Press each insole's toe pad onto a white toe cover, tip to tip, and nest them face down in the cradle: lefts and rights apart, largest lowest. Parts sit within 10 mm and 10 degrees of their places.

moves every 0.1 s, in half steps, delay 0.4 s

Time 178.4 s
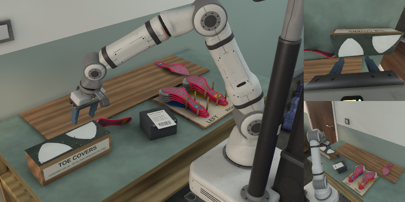C531 R444667501472595513434491425059e544571494

R522500557468434504500
R527500564464426503500
R533508571459420498500
R540520578458414492500
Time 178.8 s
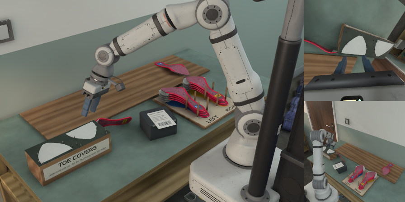C531 R447667511466593485466473410046e549569503

R543542581458416486500
R543560579463420481500
R538574568472434481500
R529582553478448482500
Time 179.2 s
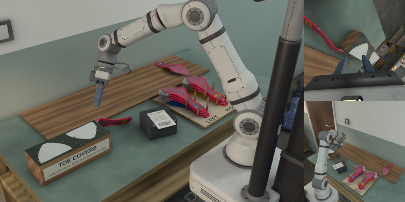C531 R453667524483583447513449415046e541576517

R521578532487466488500
R509568516494482493500
R505548505
R502532502500498498500
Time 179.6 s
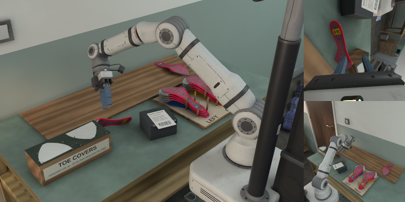C531 R461679540524567430542428445046e523599536

R500516500
hold
hold
hold
